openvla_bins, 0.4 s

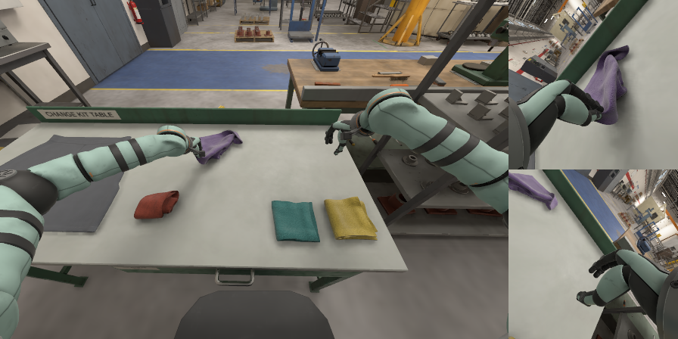R 253 -75 548, 0 65 76, -17 -74 64, 40, tips 13 13 104, 18 65 105, 4 66 105. L -221 -59 684, 0 57 82, -3 82 -57, 0, tips 11 -36 104, 19 -42 106, 4 -35 103. Base. Head 0 42. Camera 751, 0 -65 -76

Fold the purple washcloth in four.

128 128 128 128 128 128 126 128 128 128 128 128 128 128 128 128 131 153 101 120 126 127 0 128 128 128 128 128 128 128 128 128 128 128 128 128 128
